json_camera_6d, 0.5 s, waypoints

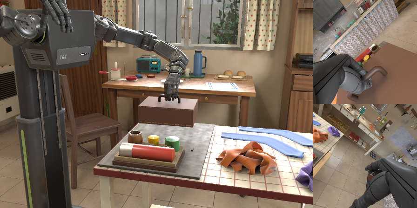R -267 -201 812, 0 96 26, 88 13 -47, 81, tips 13 -10 103, 18 89 104, 3 90 105, -11 90 102, -24 88 86. L 52 -25 1374, -8 99 15, 30 -12 95, 0, tips 13 -33 104, 18 -43 106, 3 -41 104, -11 -38 102, -23 -44 91. Base. Camera 1305, 0 -96 -26
{"right": {"position": [-0.267, -0.201, 0.812], "rotation": [0.484, -0.231, 0.844, 0.875, 0.131, -0.466], "gripper": 0.081, "thumb": [0.013, -0.010, 0.103], "index": [0.018, 0.089, 0.104], "middle": [0.003, 0.090, 0.105], "ring": [-0.011, 0.090, 0.102], "little": [-0.024, 0.088, 0.086]}, "left": {"position": [0.052, -0.025, 1.374], "rotation": [-0.949, -0.119, 0.290, 0.304, -0.119, 0.945], "gripper": 0.000, "thumb": [0.013, -0.033, 0.104], "index": [0.018, -0.043, 0.106], "middle": [0.003, -0.041, 0.104], "ring": [-0.011, -0.038, 0.102], "little": [-0.023, -0.044, 0.091]}, "base": [0.000, 0.000, 0.000]}

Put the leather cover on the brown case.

{"right": {"position": [-0.268, -0.200, 0.811], "rotation": [0.484, -0.232, 0.844, 0.875, 0.130, -0.466], "gripper": 0.081, "thumb": [0.013, -0.010, 0.103], "index": [0.018, 0.089, 0.104], "middle": [0.003, 0.090, 0.105], "ring": [-0.011, 0.090, 0.102], "little": [-0.024, 0.088, 0.086]}, "left": {"position": [-0.003, -0.024, 1.193], "rotation": [-0.950, -0.118, 0.291, 0.304, -0.114, 0.946], "gripper": 0.000, "thumb": [0.014, -0.044, 0.100], "index": [0.017, -0.036, 0.103], "middle": [0.004, -0.040, 0.104], "ring": [-0.011, -0.038, 0.102], "little": [-0.021, -0.043, 0.091]}, "base": [0.000, 0.000, 0.000]}
